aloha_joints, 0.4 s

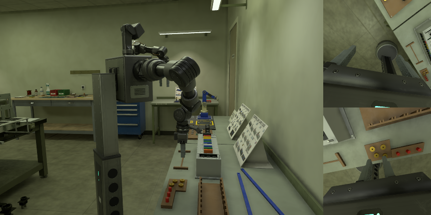R joints 71 98 -124 138 -46 -34 -26, 146 -468 176, 0 0 -100, -62 -78 0, 28. L joints 132 39 -131 100 -73 29 144, 520 361 478, 0 0 -100, 0 -100 0, 110. Torso joints 921. Base. Camera -549 -1492 605, 48 86 -15, 87 -49 -2
[2.311, 0.689, -2.289, 1.753, -1.276, 0.505, 2.507, 1.00, 1.241, 1.706, -2.172, 2.410, -0.810, -0.601, -0.458, 0.26, 0.921, 0.000, 0.000, 0.000]

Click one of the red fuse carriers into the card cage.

[2.310, 0.685, -2.288, 1.749, -1.277, 0.506, 2.507, 1.00, 1.228, 1.974, -2.416, 2.312, -0.476, -0.540, -0.962, 0.26, 0.920, 0.000, 0.000, 0.000]
